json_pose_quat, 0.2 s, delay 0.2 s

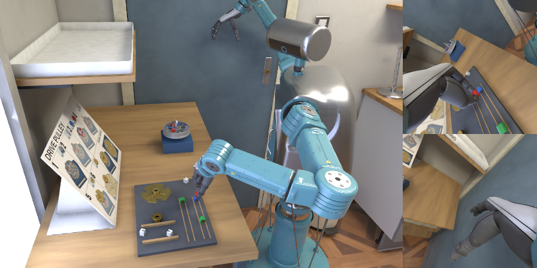R 417 -365 383, 0 0 -100, 100 0 0, 96, tips 15 -12 123, 21 106 124, 4 106 125. L 370 409 69, 19 9 -98, -42 91 0, 2, tips 15 -33 124, 16 -57 126, 7 -44 68. Base. Camera 215 1153 694, 17 -86 -48, -98 -21 2
{"right": {"position": [0.417, -0.365, 0.383], "rotation": [0.000, 0.707, 0.707, 0.000], "gripper": 0.096, "thumb": [0.015, -0.012, 0.123], "index": [0.021, 0.106, 0.124], "middle": [0.004, 0.106, 0.125]}, "left": {"position": [0.370, 0.409, 0.069], "rotation": [0.101, -0.214, 0.971, 0.022], "gripper": 0.002, "thumb": [0.015, -0.033, 0.124], "index": [0.016, -0.057, 0.126], "middle": [0.007, -0.044, 0.068]}, "base": [0.000, 0.000, 0.000]}

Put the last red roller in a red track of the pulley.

{"right": {"position": [0.418, -0.366, 0.383]}, "left": {"position": [0.409, 0.314, 0.107], "rotation": [0.075, -0.208, 0.975, 0.036], "gripper": 0.000, "thumb": [0.017, -0.046, 0.120], "index": [0.018, -0.044, 0.121], "middle": [0.007, -0.044, 0.064]}}
